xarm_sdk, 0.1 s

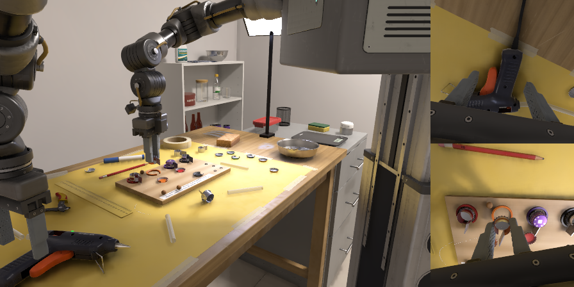R 466 -288 68, 0 0 -100, -39 -92 0, 25. L 596 140 66, 0 0 -100, 89 -45 0, 75. Base. Camera 291 580 357, -1 -96 -28, -100 1 0
right.set_servo_cartesian([465.8, -288.1, 67.7, -179.9, 0.0, -23.2])
right.set_gripper_position(190)
left.set_servo_cartesian([596.5, 140.1, 65.5, -179.9, -0.2, 63.4])
left.set_gripper_position(581)
base.move(0.0, 0.0, 0.0)

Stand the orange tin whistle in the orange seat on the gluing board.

right.set_servo_cartesian([466.1, -288.1, 47.4, -179.9, -0.1, -23.2])
right.set_gripper_position(163)
left.set_servo_cartesian([596.3, 140.2, 65.5, -179.9, -0.2, 63.4])
base.move(0.1, 0.0, 0.0)
